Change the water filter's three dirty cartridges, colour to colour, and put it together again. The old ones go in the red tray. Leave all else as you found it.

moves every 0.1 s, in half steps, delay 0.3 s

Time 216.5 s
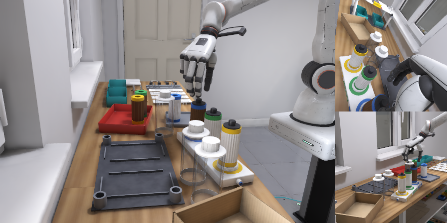C519 R532562495499600500446499416073t521519677i533614678m509614678r486557594l470555584e643462513

R502500500
hold
hold
hold
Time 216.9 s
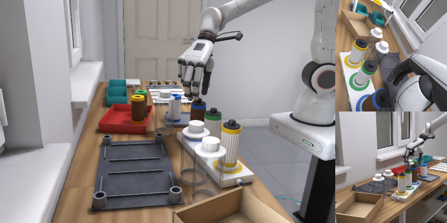C519 R531566497500600500446499416073t521519677i533614678m509614678r486557594l470555584e639462514

R502524502502500500500
R502548502
R504556500
R504548502
R502528502
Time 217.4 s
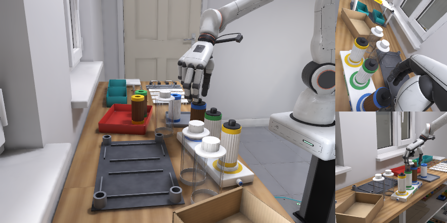C519 R531570497500600501446500416073t521519677i533614678m509614678r486557594l470555584e639462514

hold
hold
hold
R502498500
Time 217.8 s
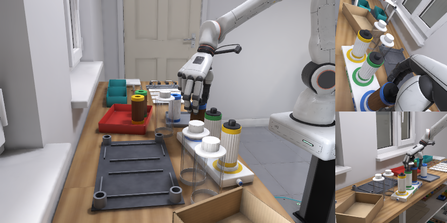C519 R532578498500600501446501416073t521519677i533614678m509614678r486557594l470555585e634463515

hold
Rt500506500i500494500m500494500
R500498500500498500500t500511500i500489500m500488500
Rt500512500i500488500m500487500
Rt500511500i500487500m500487500
R502500500t500498500m500493500
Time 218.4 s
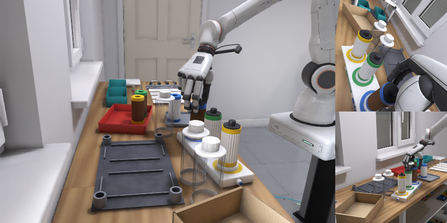C519 R532578497500600501446500416071t522520677i533612678m509613678r486557594l470555584e635463515

Rt501509498i499496499m500496498r500500498l500501499
R502500502500502500500t502524495i499493497m499493496r500500496l501501496
Rt503534491i498489496m499489495r500500496
Rt502530492i499486496r500500496l501501496
